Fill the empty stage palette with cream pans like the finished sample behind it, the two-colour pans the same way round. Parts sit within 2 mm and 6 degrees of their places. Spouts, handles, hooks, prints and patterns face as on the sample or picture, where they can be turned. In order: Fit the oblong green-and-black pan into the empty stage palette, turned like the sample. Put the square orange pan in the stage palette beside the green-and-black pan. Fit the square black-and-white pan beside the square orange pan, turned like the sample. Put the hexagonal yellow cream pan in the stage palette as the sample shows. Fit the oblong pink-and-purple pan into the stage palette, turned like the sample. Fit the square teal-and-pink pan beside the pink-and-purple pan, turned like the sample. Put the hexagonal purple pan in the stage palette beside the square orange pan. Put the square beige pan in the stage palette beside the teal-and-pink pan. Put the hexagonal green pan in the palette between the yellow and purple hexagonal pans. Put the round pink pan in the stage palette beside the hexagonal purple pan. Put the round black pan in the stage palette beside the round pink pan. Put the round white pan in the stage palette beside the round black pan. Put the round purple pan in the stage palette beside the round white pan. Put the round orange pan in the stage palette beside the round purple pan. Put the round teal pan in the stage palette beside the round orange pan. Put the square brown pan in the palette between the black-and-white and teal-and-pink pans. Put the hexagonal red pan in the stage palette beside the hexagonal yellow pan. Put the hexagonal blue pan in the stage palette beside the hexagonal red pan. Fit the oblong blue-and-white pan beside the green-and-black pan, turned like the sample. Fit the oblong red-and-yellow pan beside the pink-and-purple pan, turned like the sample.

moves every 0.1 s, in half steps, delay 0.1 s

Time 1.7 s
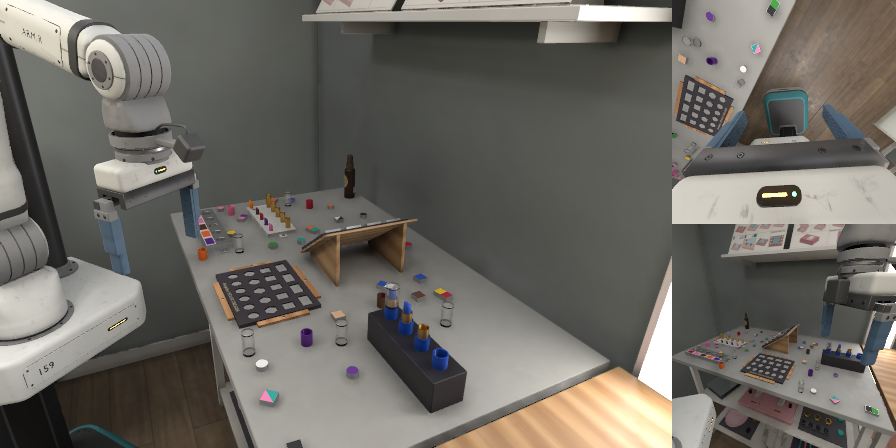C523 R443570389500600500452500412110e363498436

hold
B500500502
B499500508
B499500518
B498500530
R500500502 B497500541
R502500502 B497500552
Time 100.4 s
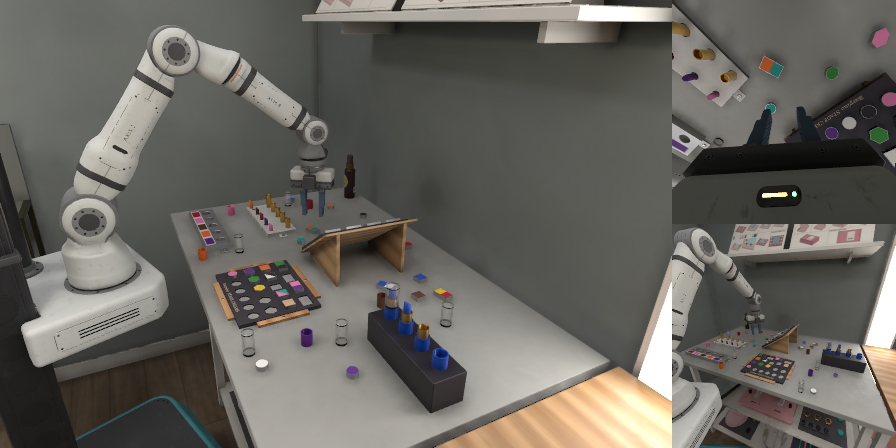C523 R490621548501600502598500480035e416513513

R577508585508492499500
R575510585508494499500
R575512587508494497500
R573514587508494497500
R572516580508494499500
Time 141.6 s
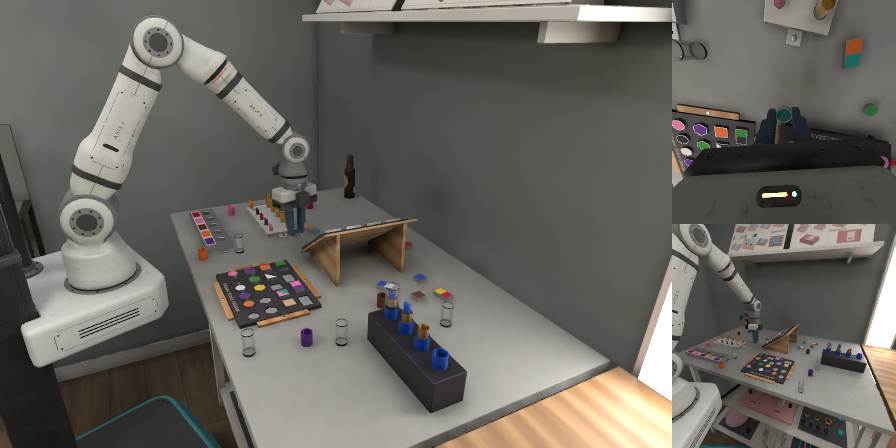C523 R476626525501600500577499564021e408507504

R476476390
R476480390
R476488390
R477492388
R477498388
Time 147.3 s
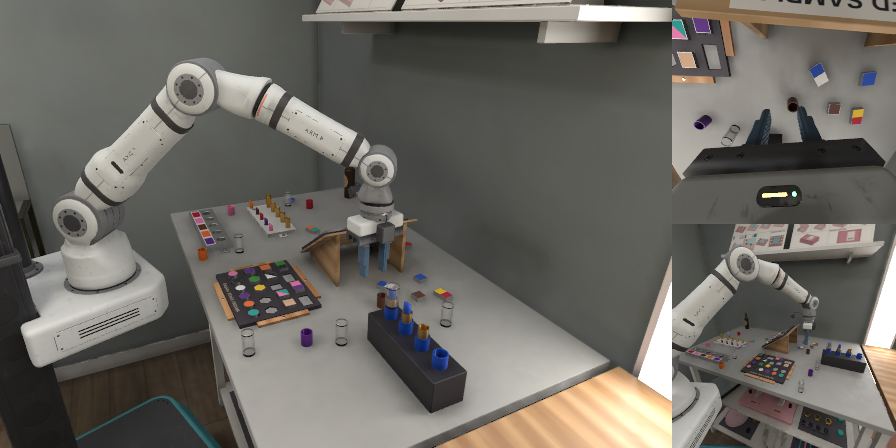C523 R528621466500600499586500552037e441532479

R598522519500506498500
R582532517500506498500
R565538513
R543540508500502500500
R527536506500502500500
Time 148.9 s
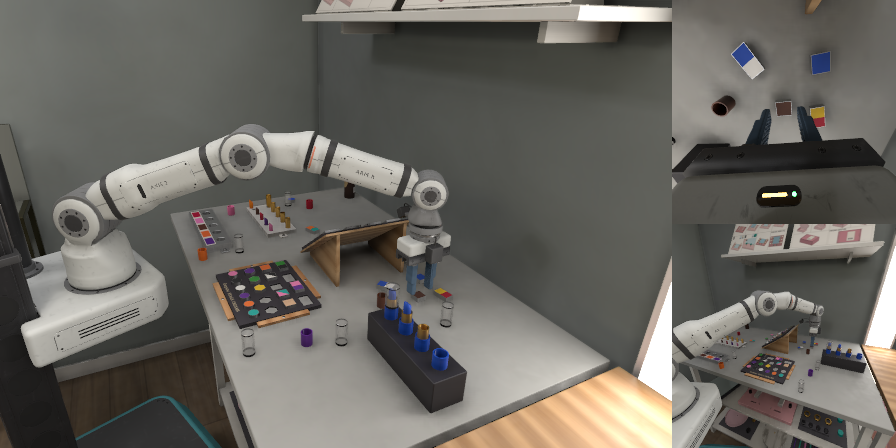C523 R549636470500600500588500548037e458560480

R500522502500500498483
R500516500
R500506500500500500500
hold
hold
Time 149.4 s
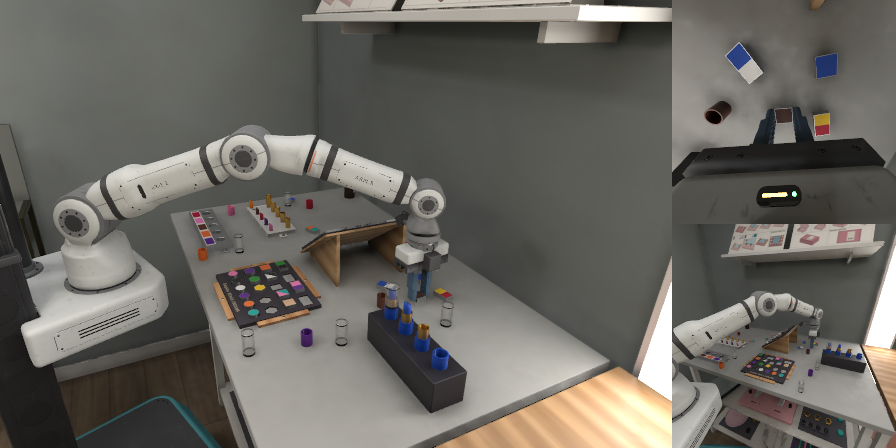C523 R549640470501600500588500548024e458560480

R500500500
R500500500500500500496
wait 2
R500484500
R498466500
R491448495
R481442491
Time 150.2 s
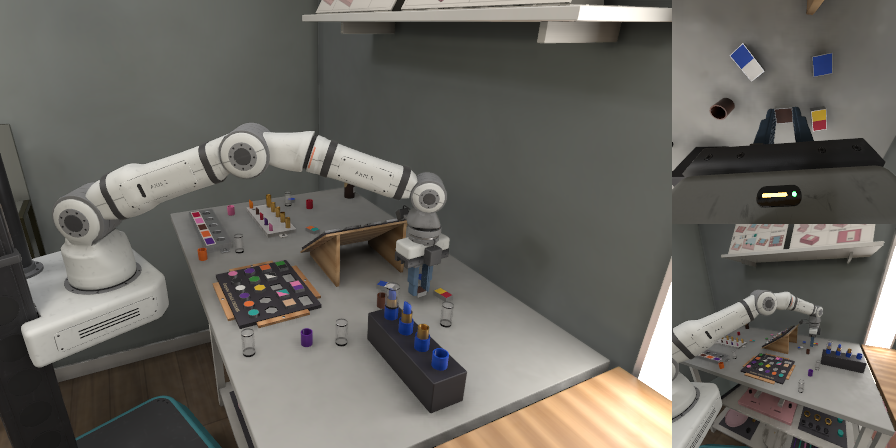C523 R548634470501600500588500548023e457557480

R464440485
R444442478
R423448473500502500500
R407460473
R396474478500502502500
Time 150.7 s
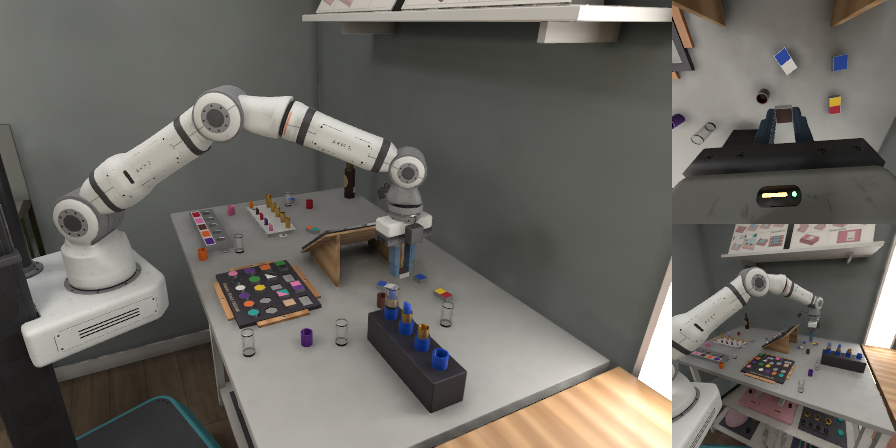C523 R532620464501600500588499547023e443535478

R393484484500504502500
R392492494
R391498503
R391506512500502502500
R395512518
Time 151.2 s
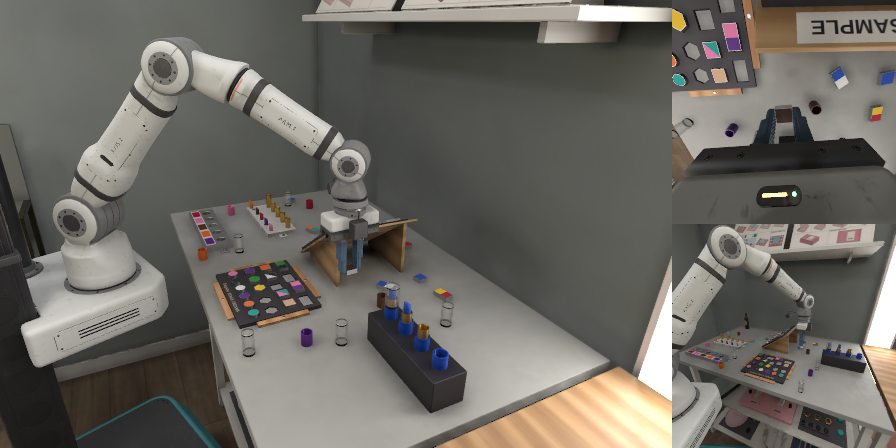C523 R504619464501600499589499545023e423515479

R395518528500504500500
R398522539
R401526545502502502500
R411532549502502502500
R425538544
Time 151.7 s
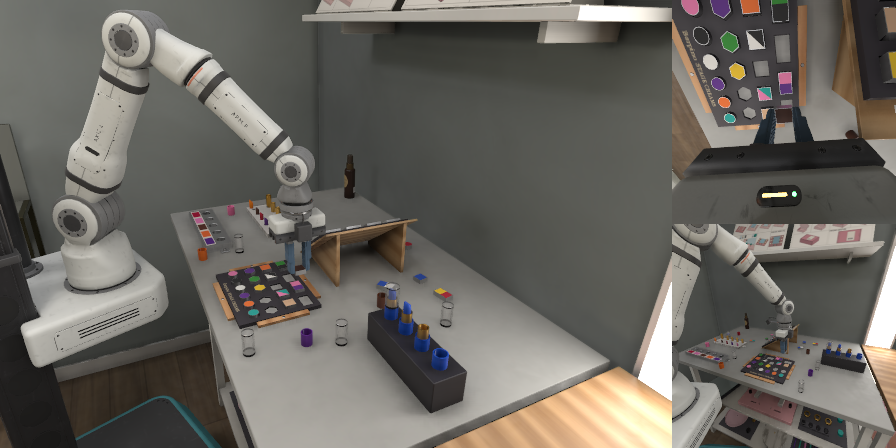C523 R478625474501600500590499543023e408506484

R442540539500502500500
R462540529
R477536519
R489528509
R496518501
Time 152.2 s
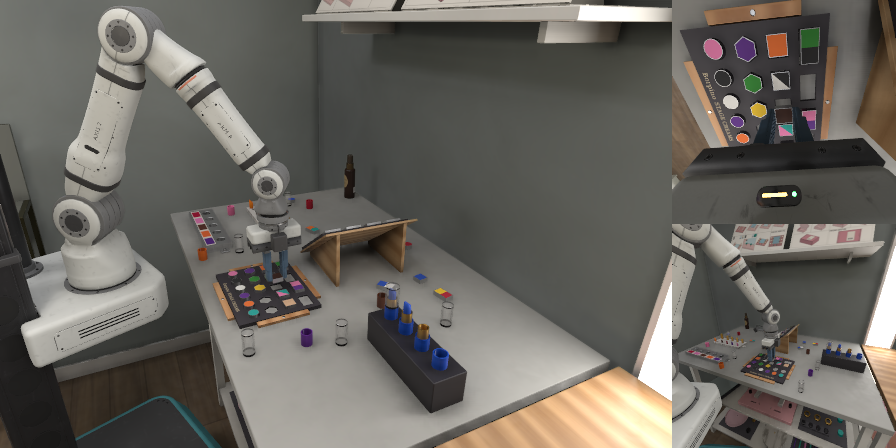C523 R468635481501600500591499542023e407506486

R500508500
hold
R500500500
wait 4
R502504500
R502508498
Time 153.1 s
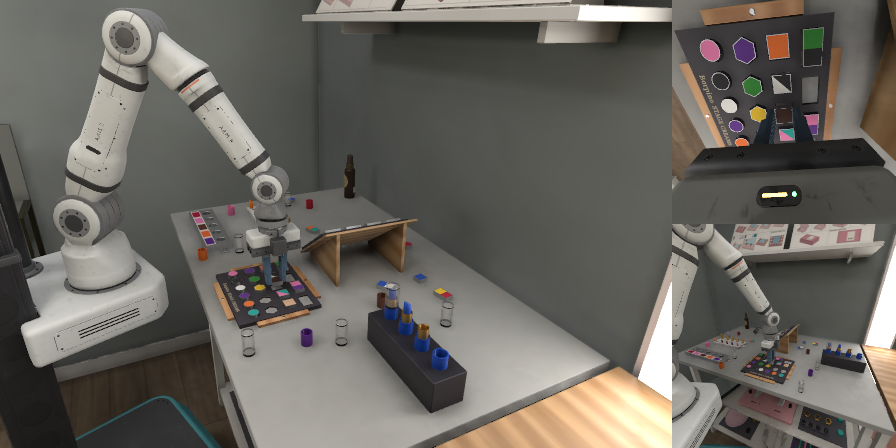C523 R468636481501600500591499542023e409506486

R502510498
R500510500
R500510500
R500508500
R500506500
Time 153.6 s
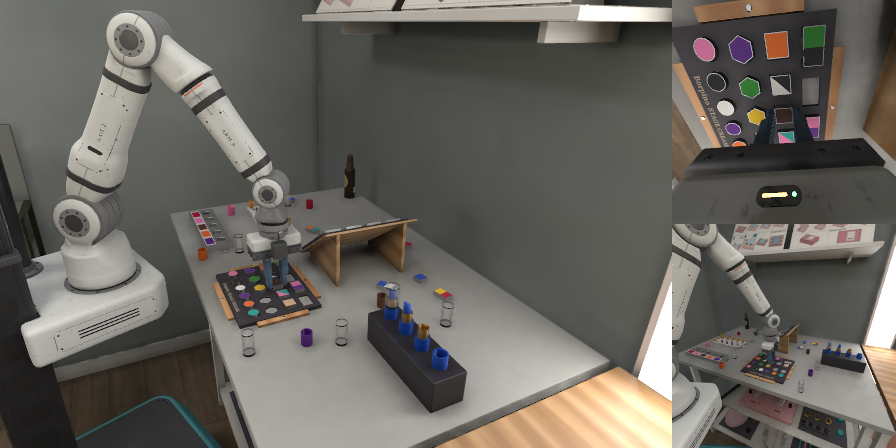C523 R469639481501600500591499542023e411507486

hold
hold
R500500500
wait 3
R500500500500500500510
R500500500500500500506
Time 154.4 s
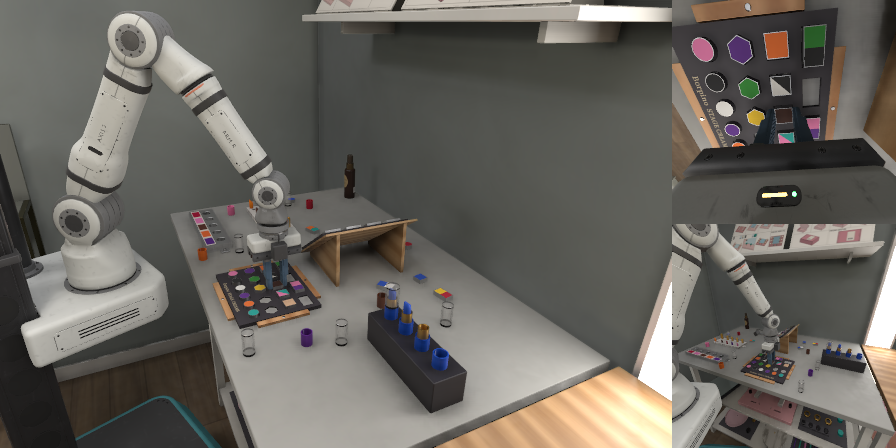C523 R469639481501600500591499542025e411507486

hold
hold
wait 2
R500484502
R501466506500502500508
R507450523500510500500
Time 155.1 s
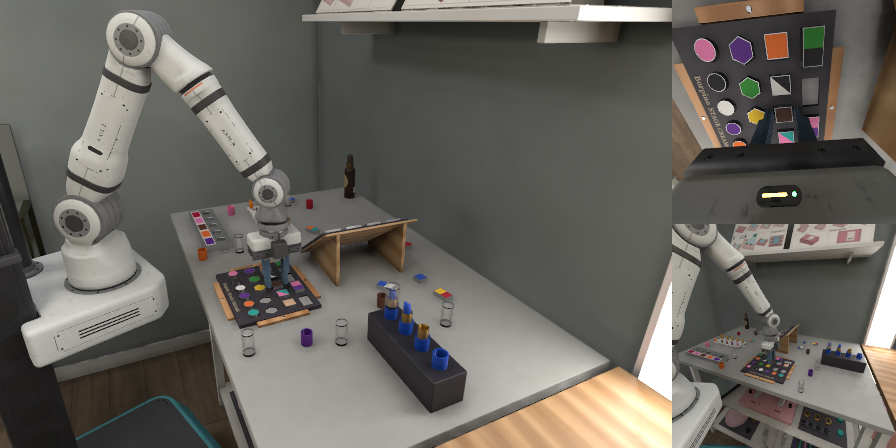C523 R469636481501600500591499541029e408506486

R517444541502518502500
R526438560502526502500
R533436573504534501500
R538436580504538501500
R544440579504538501500
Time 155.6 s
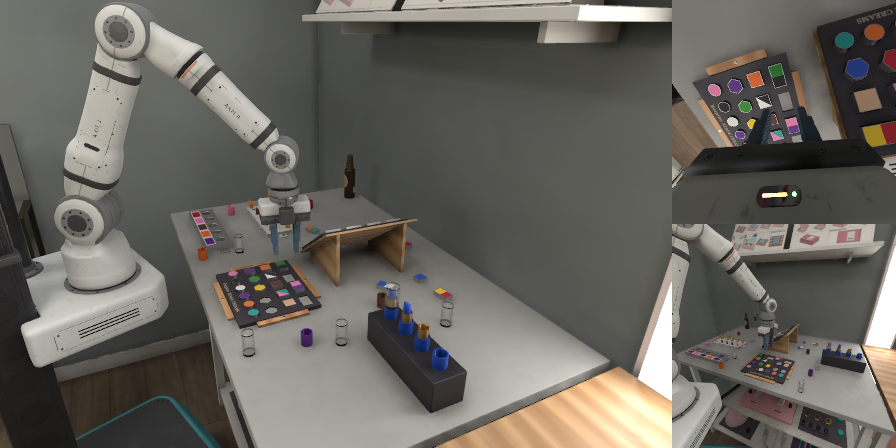C523 R476619497500600502599499517037e402504492

R548450575504538501500
R549458571504540501500
R551468567504540501500
R554474562504540499500
R557480556504540499500
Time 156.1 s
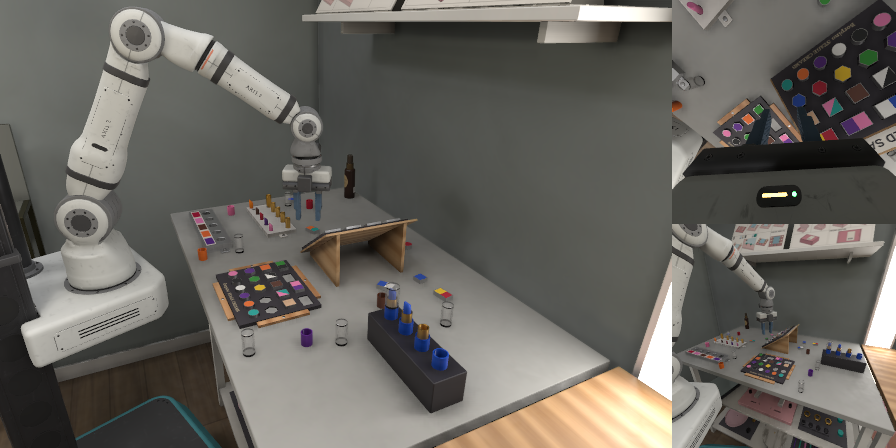C523 R489609515501600505598499481037e408506497

R562484553504540499500
R564492549504540499500
R567498545502540498500
R567500539502538498500
R572504534504538499500
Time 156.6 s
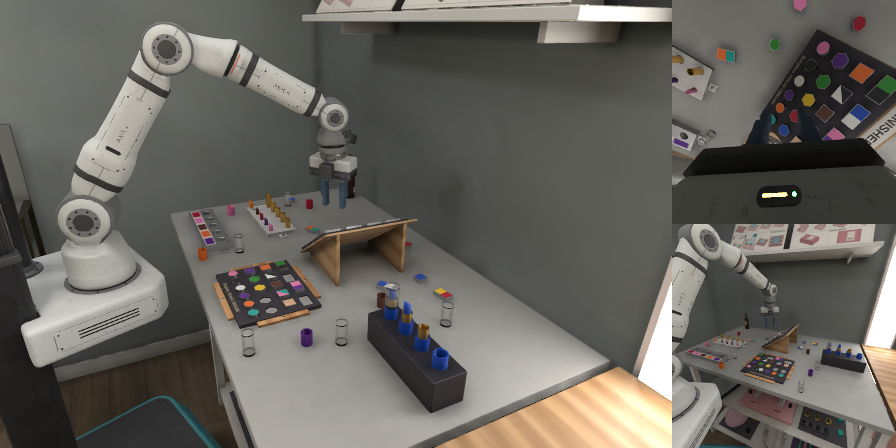C523 R506607528505600506585499448037e420514503

R575510530504540497500
R577514527503540496500
R580518523503540496500
R582524517503540496500
R587530510503540496500
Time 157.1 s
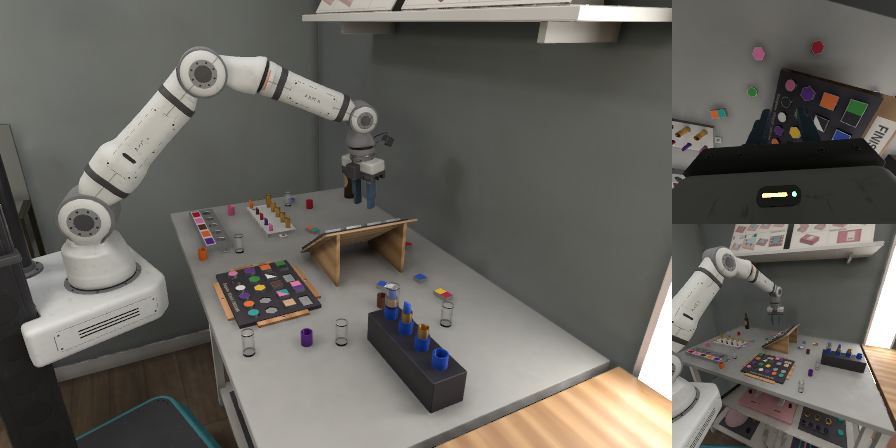C523 R527611534509599507561500421037e435527508

R588536508503538496500
R590544504501538496500
R587552500501536496500
R573558498501530496500
R555558495500522498500
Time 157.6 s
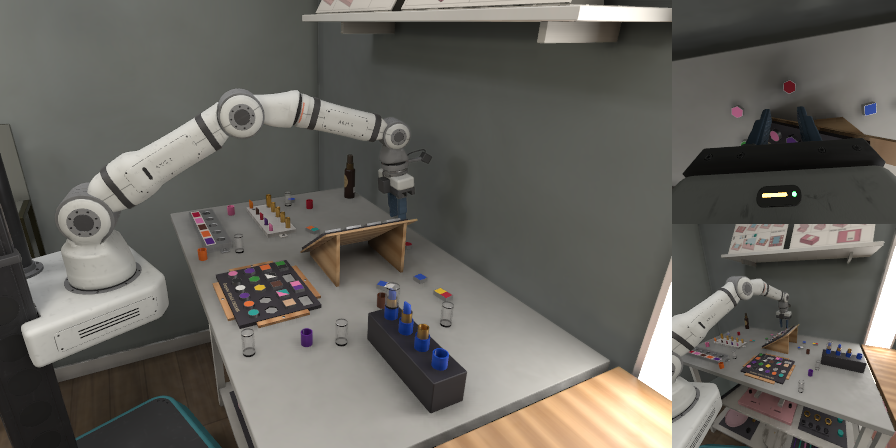C523 R549623535513599504532500405037e452551511

R533552498500512498500
R514548500502506498500
R504532501
R500520500
R500510500
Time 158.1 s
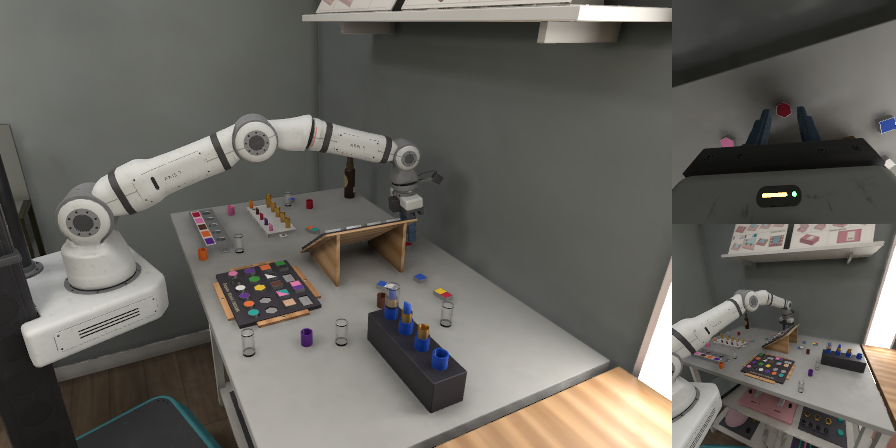C523 R553633535514599504525500403037e456560512

hold
hold
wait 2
R500508500
R500518500500502500500
R500524500
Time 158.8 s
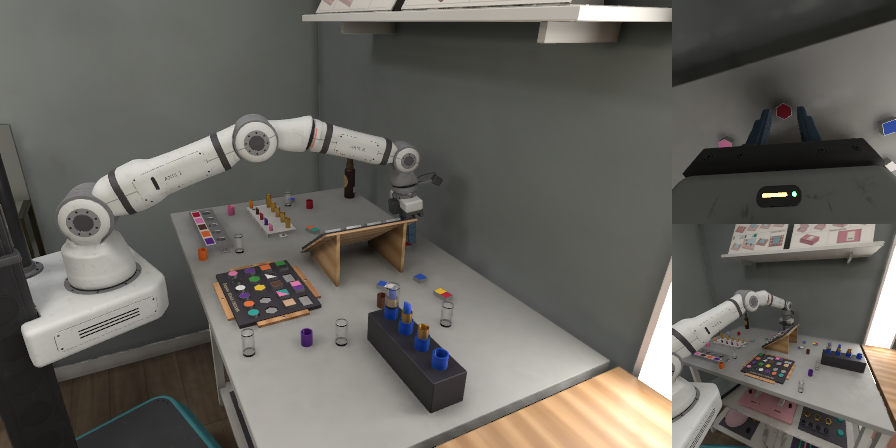C523 R553635535514599504526500403037e456561512

R500522500500500500483
R500514500
R500508500
hold
hold
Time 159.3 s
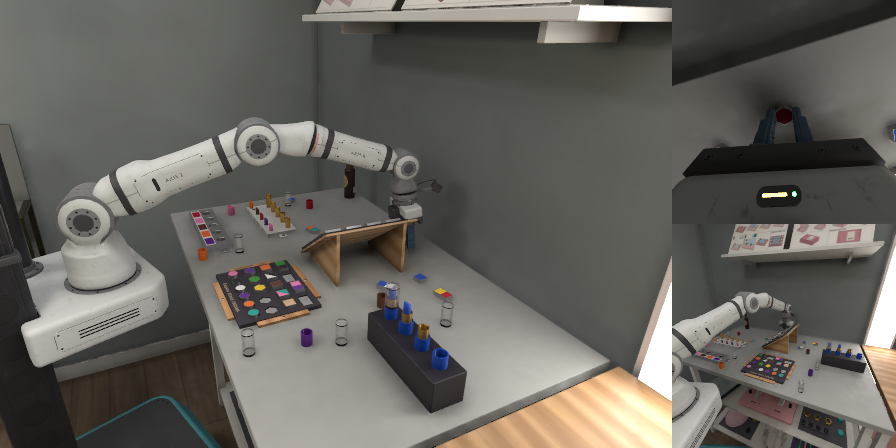C523 R554639535514599504525500403023e457562512

hold
R500486500500500500496
R500470500
R498450500
R492440499
R478430499500502500500
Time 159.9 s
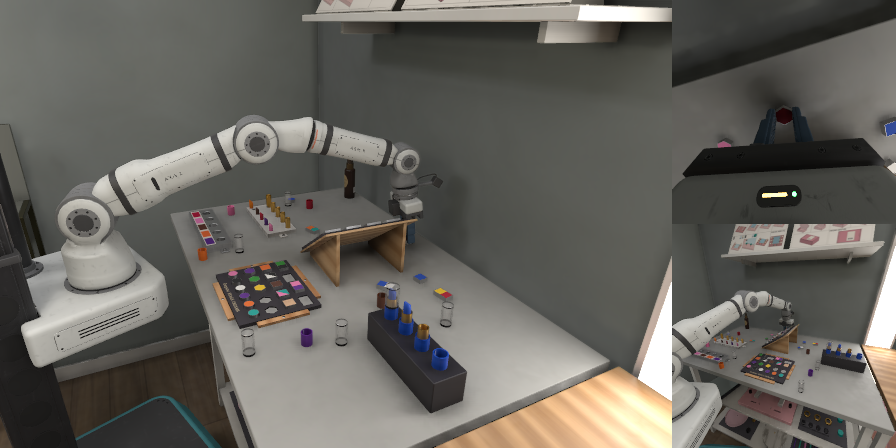C523 R553632535514599504525500403023e455558511

R462428497500504500500
R442428494500506500500
R422434492500506500500
R407444487500506500500
R398454480500508502500
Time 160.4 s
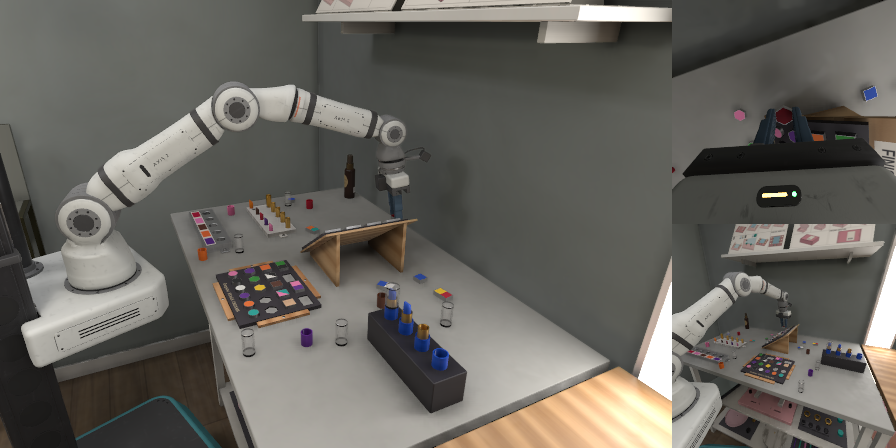C523 R539614533515599503521500402023e440533509

R395466474500508502500
R397476468498508502500
R400484462498508502500
R407492459500510502500
R411498454500510502500
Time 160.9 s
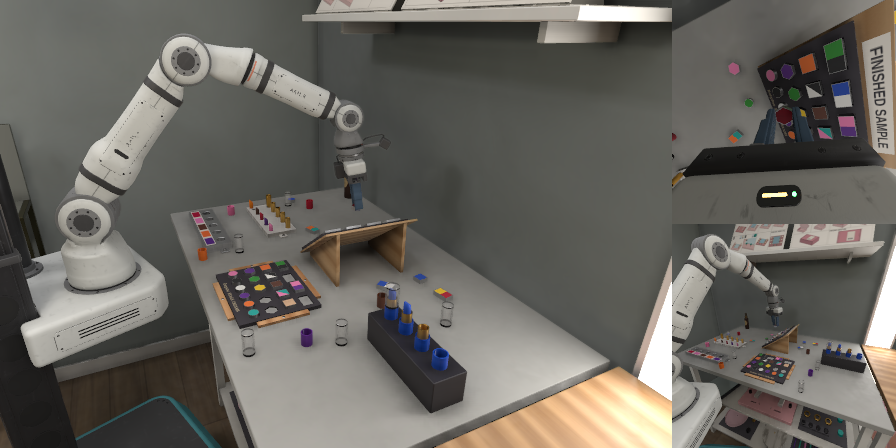C523 R512607526515599502514500401023e418513503

R414502448500508500500
R417508442500508500500
R422514437500510502500
R426520432500510502500
R431524428500508502500
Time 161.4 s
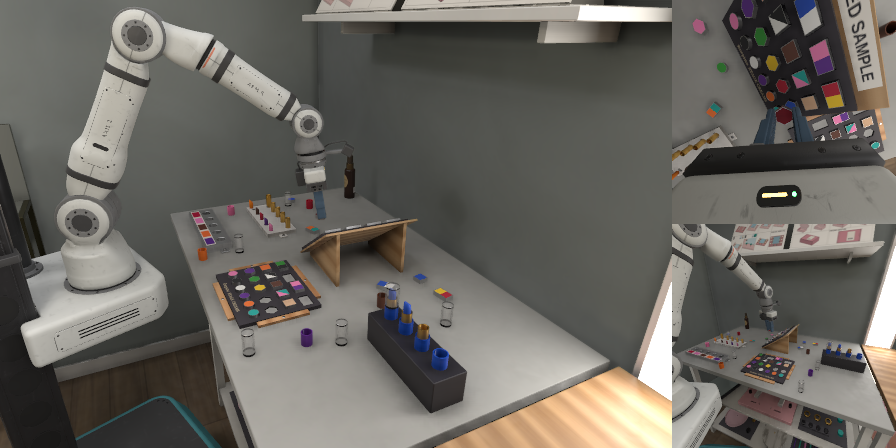C523 R491610511515599501505500400023e402504496

R434528422500508500500
R438534417498508500500
R443540412498508502500
R448542408500508502500
R452544407500510500500
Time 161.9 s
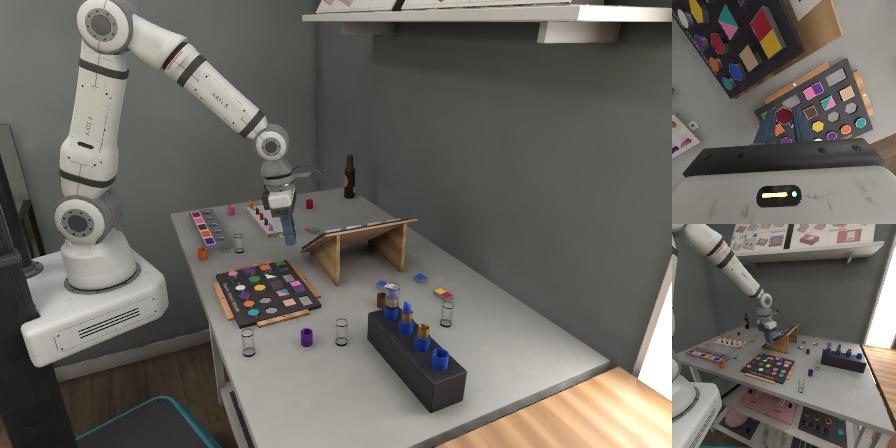C523 R474619490514599500498500400023e394501489

R458544410498508500500
R468544421498506500500
R479544435500506500500
R486542454
R490536472
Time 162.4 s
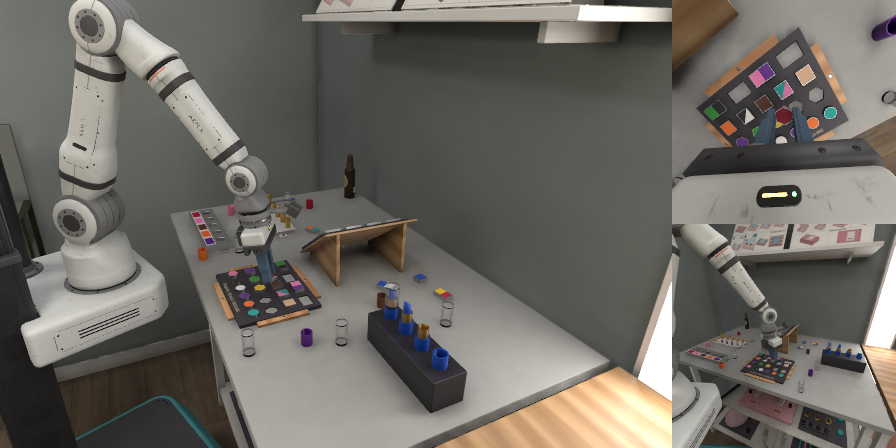C523 R465630469515599499492501400023e398502482

R496526487
R501516496
R500508500
hold
R500500500
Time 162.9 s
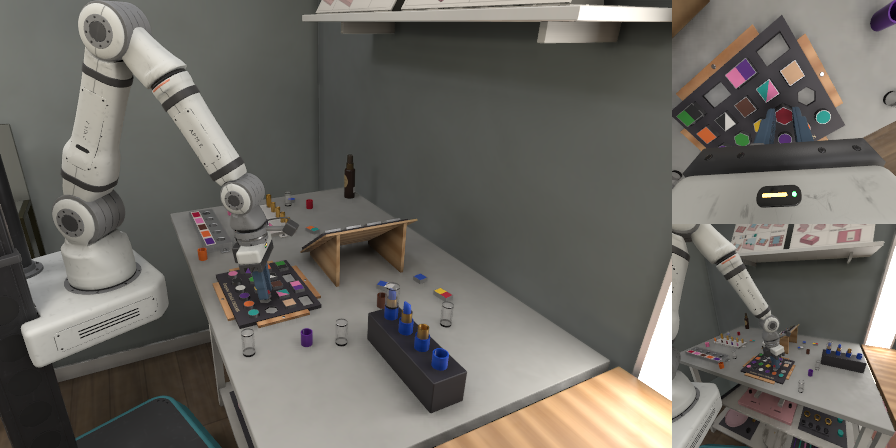C523 R464636466515599499491500400023e401503481

hold
hold
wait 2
R502502500
R502506500
R502510500
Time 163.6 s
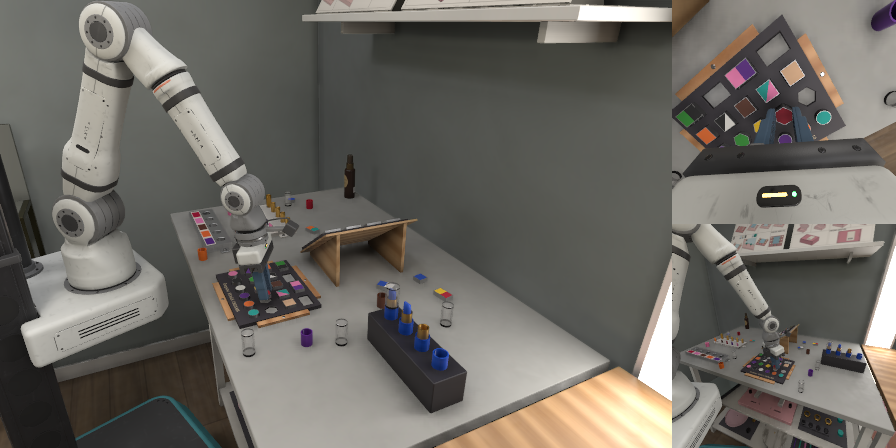C523 R465636466515599499491500400023e401504481

R500510500
R500508500
R500506500
R500506500
hold
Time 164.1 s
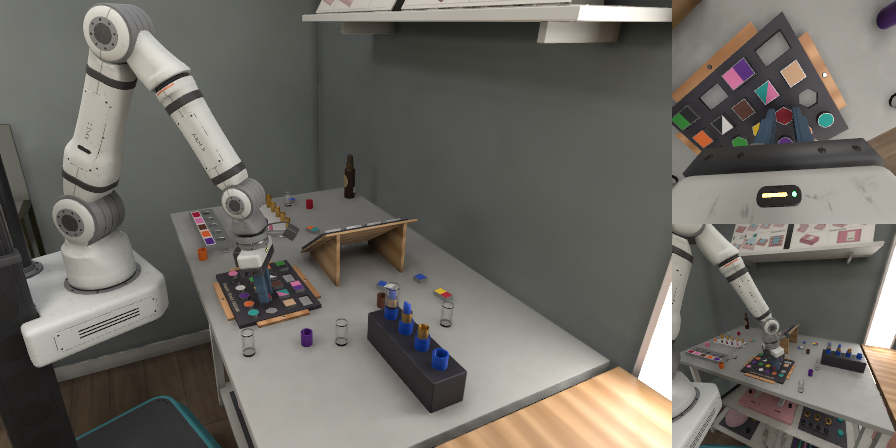C523 R465638466515599499491500400023e404505480

hold
R500500500500502500510
R500500500500502500506
hold
hold
hold
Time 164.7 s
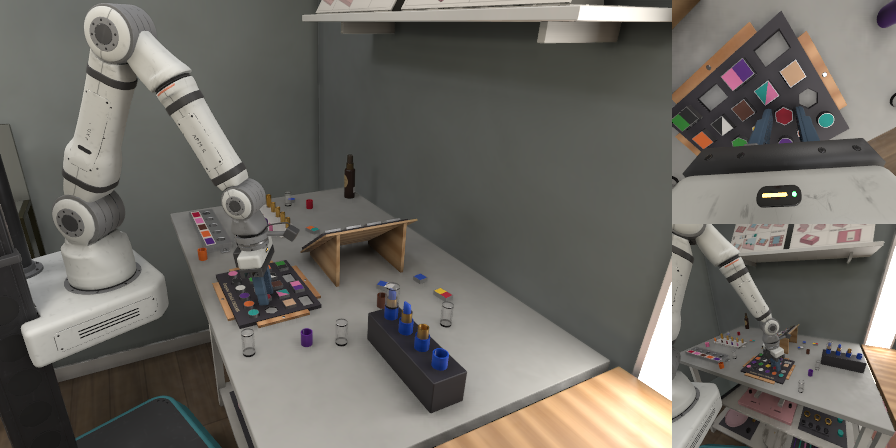C523 R465638466515599499491500400029e404505480

hold
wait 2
R500486502
R501472506
R501462520498506502500
R501460536500512502508
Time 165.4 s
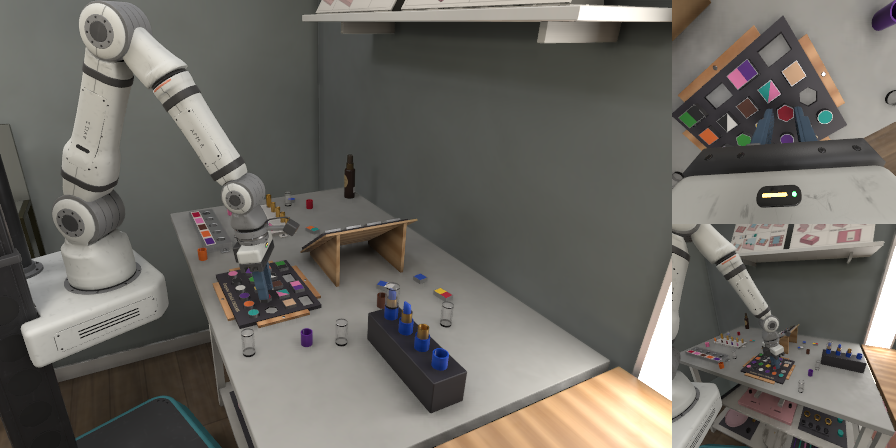C523 R465633468514599498489500401029e400503482

R500460557500518502500
R500460573500522502500
R500464591502528502500
R500470605502534502500
R501476611502536502500
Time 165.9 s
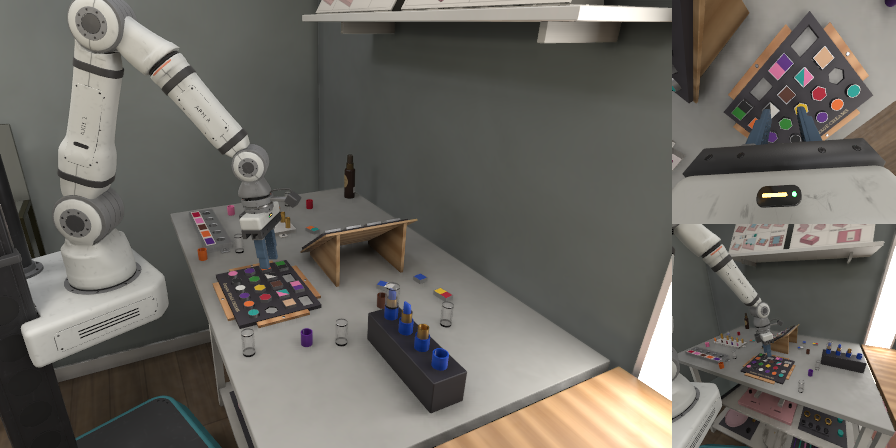C523 R465624486512599496470500405037e393500488

R501480613502536502500
R501484611504536503500
R501486613504536503500
R501488613504536503500
R501490613504536503500
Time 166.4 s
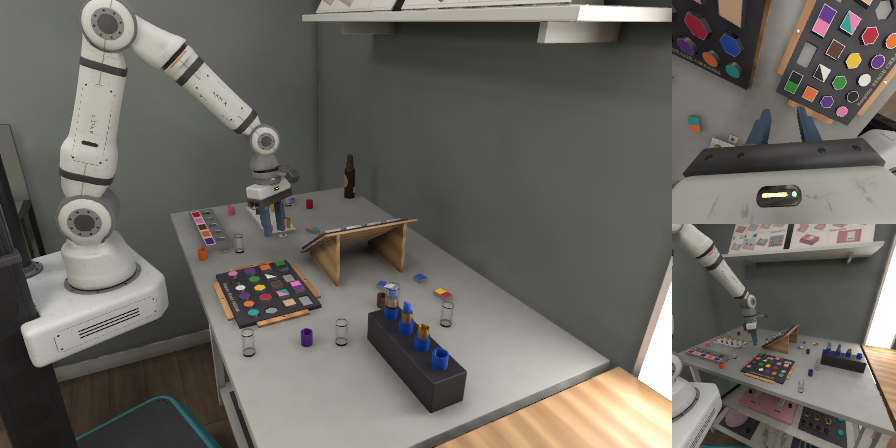C523 R465619518508599494438500421037e393501499

R501494613504536503500
R501496613504536503500
R501496613504536503500
R501496613504534503500
R501498613504534503500
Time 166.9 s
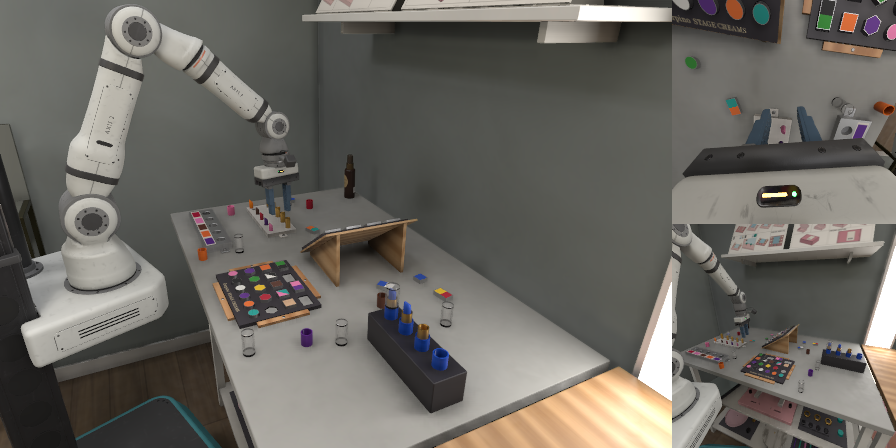C523 R465617548504600494417500445037e399505511

R501502613504536501500
R501502611504536501500
R501504611504536501500
R501506611504536501500
R499508611504536501500
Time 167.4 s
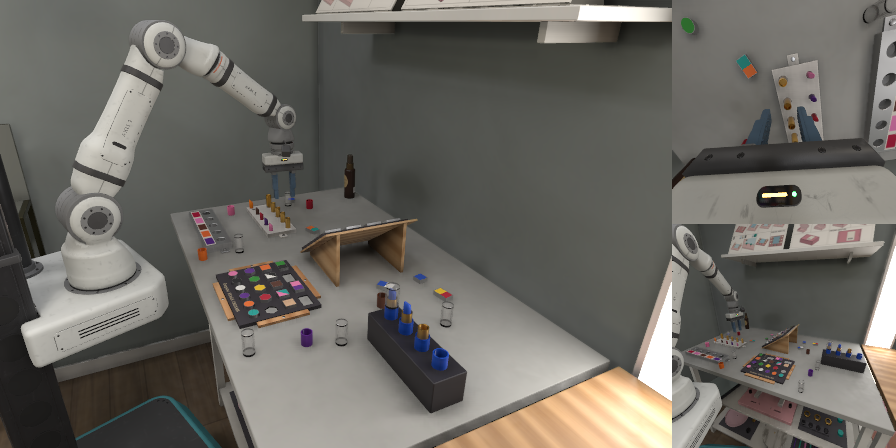C523 R466618578502600495403500475037e405513526

R501508611506536501500
R501510611506536501500
R501514611504534501500
R499518609502534498500
R501522599504530499500
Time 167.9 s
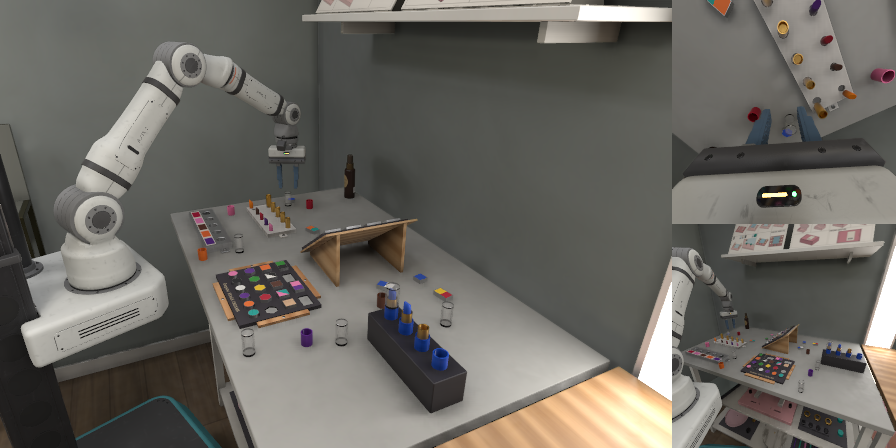C523 R466621607500600498400500507037e411526543

R501526583504526499500
R502532563502520498500
R500538544502514500500
R499538524502508500500
R501534510502504500500
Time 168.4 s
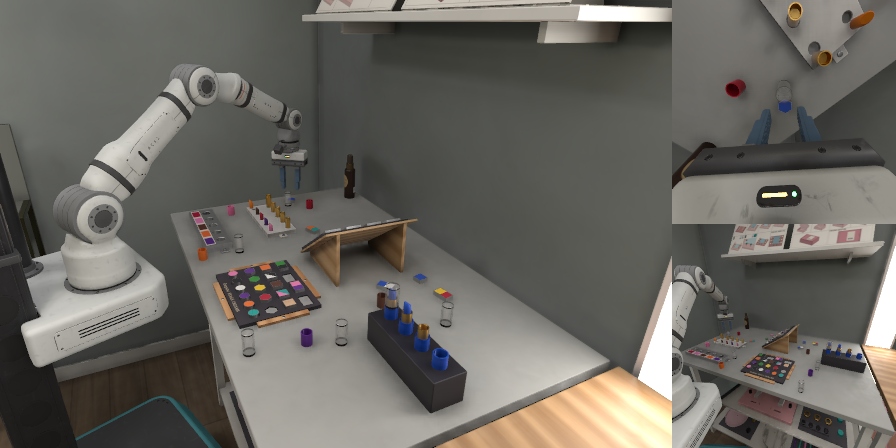C523 R466630622500600500403500523037e413537554

R499526504
R500516502
R500508498
hold
hold
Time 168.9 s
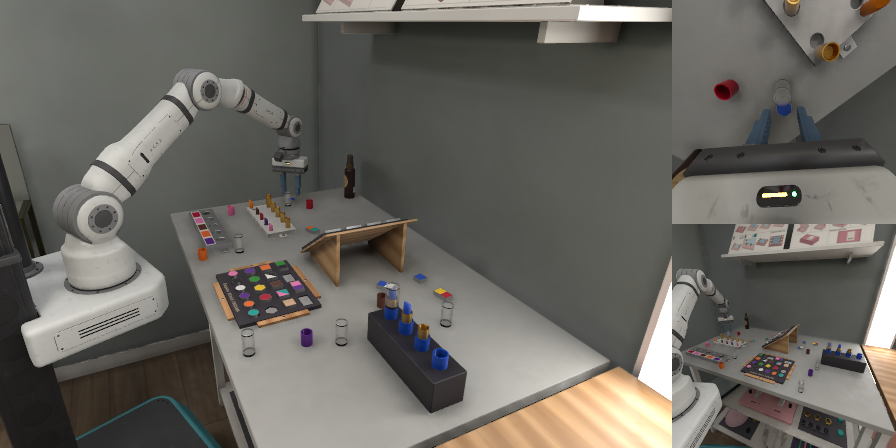C523 R466634623500600500403500524037e414539555

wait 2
R500508500500498500500
R500518500500494500500
R500524500
R500522498500498500483
R500514498
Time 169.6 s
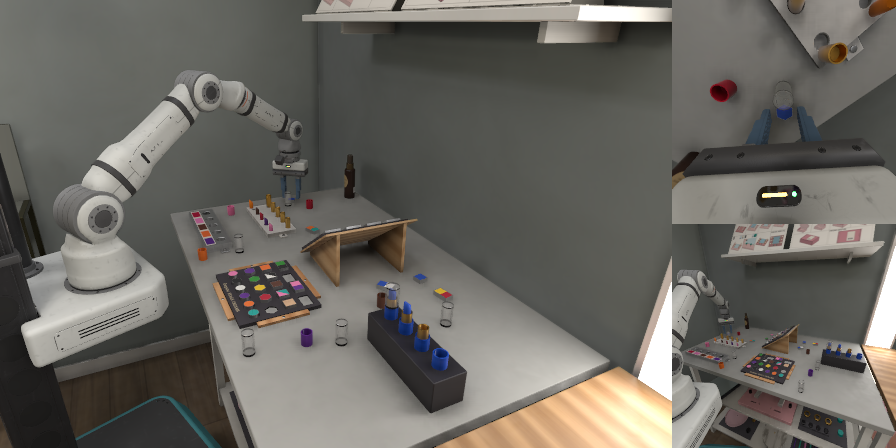C523 R466638623500600500402500521037e415541556

R500506500
R500502500
hold
hold
R500488500500500500496
R500470500
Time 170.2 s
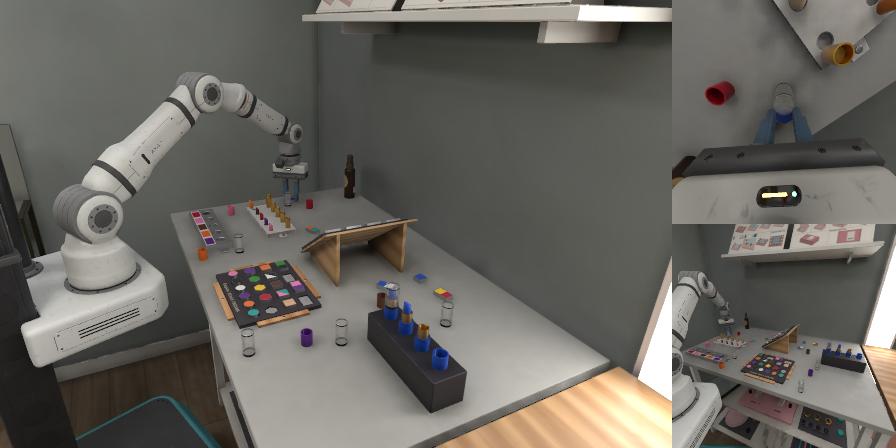C523 R466639623500600500402500521023e415541556

R500452500
R498444498
R499440492
R500440482500502500500
R501448464
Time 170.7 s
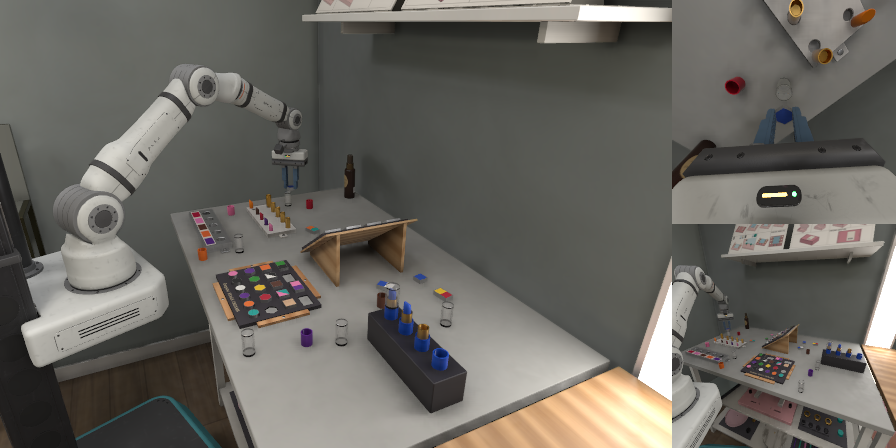C523 R466625621500600500402500522023e413534552

R501456446500504500500
R502464426500506500500
R500470409500506500500
R500476397498506500500
R501482391498508500500
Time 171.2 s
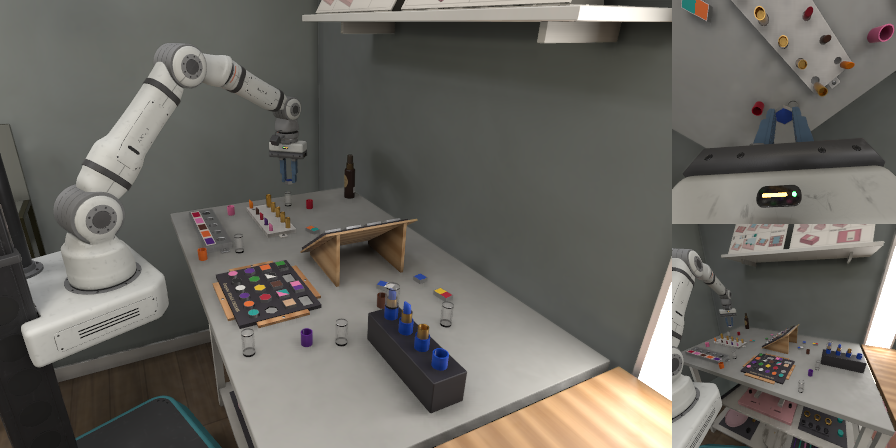C523 R466616601501600501403500526023e409520537

R503486389498508500500
R503490389500508500500
R501492389500508500500
R501496389498508500500
R501498389498508502500
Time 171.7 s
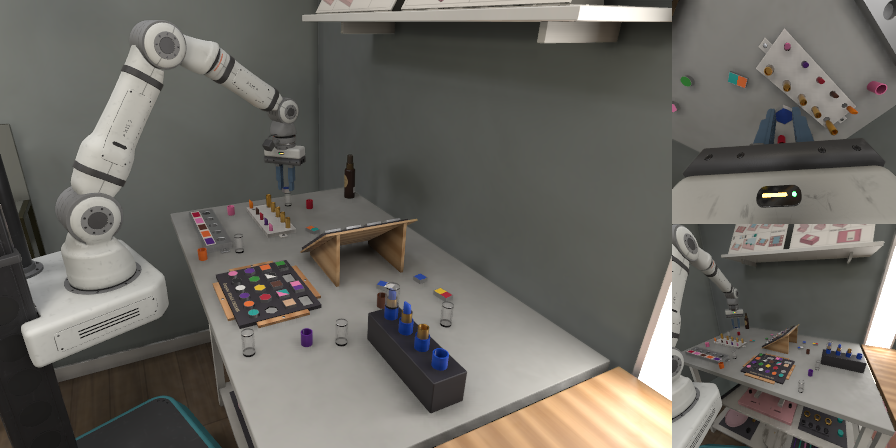C523 R467614571501600501406501533023e403509520

R502500391500508502500
R503500389500508500500
R503502389498506500500
R501504389498506500500
R502506391498508500500
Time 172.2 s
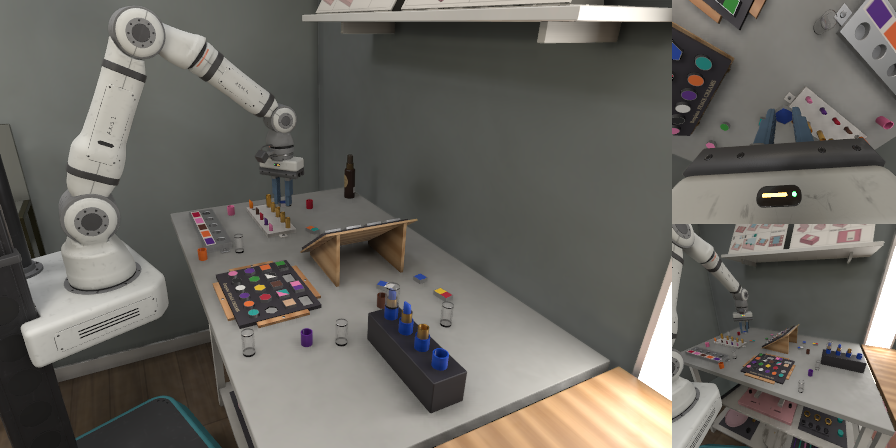C523 R467614542500600501408500539023e398504507

R501506389498508500500
R501508389498508500500
R503510389500508500500
R502510391500508500500
R502512391498508500500
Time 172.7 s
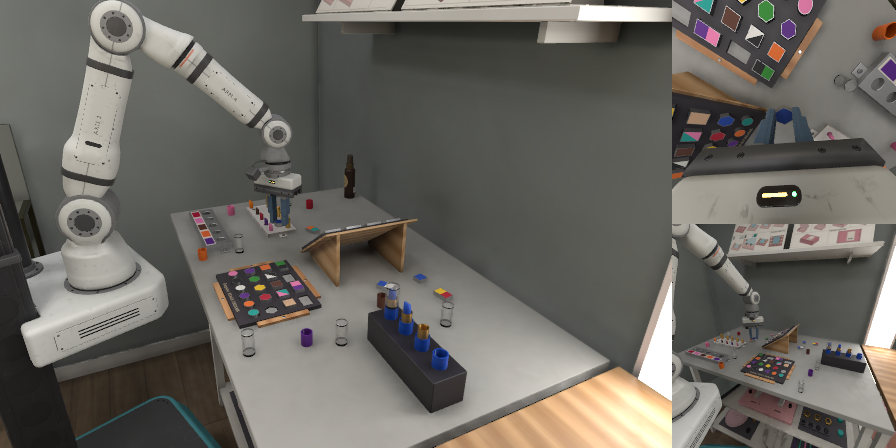C523 R468617513500600501411500546023e395501496

R501514389498508500500
R503516389498508500500
R503518389498508500500
R503520389498506500500
R503522389500506500500
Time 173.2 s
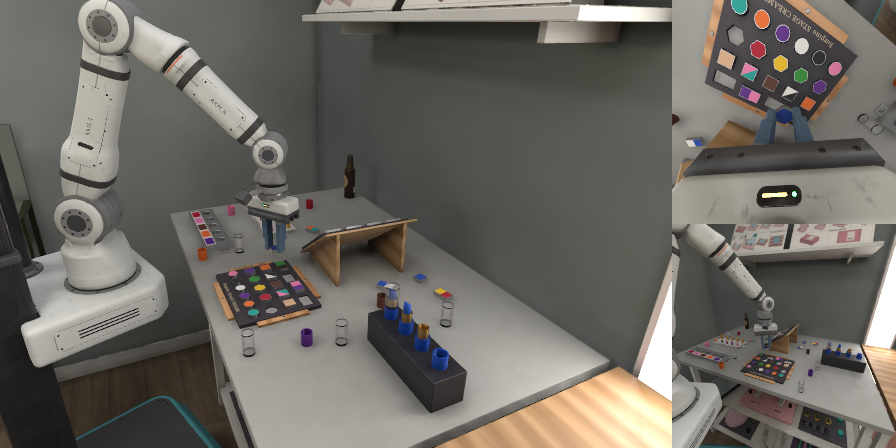C523 R468621484501600500415500552023e397502488

R502526393500508500500
R503530402498508500500
R503534418498506500500
R503540436498504500500
R502540456
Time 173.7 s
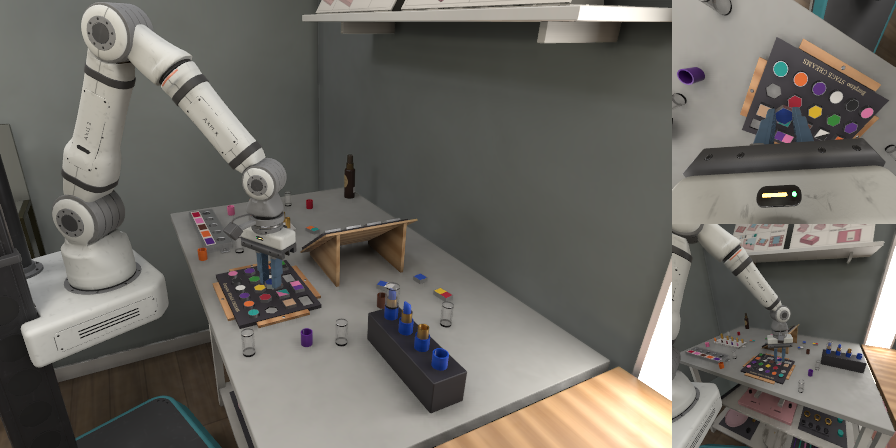C523 R468630460501600500418500557023e405505478

R501534474
R500526488
R501516496
R500508500500502500500
hold
